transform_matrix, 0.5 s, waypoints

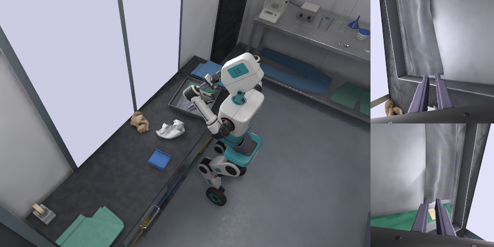R 501 -232 66, 56 18 -81, 80 13 59, 16. L 435 10 68, 59 6 -81, -78 -21 -59, 16. Base. Camera -290 1231 1639, 33 -53 -78, -81 -58 6
right matrix: -0.209 0.801 0.562 0.501 0.975 0.129 0.180 -0.232 0.072 0.585 -0.808 0.066; gripper: 0.016
left matrix: 0.206 -0.782 0.588 0.435 -0.976 -0.208 0.065 0.010 0.072 -0.588 -0.806 0.068; gripper: 0.016
base: 0.000 0.000 0.000

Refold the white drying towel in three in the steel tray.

right matrix: -0.210 0.801 0.560 0.496 0.975 0.130 0.179 -0.233 0.071 0.584 -0.809 0.109; gripper: 0.026
left matrix: 0.207 -0.783 0.587 0.429 -0.976 -0.209 0.066 0.009 0.071 -0.586 -0.807 0.111; gripper: 0.025
base: -0.001 0.000 0.000
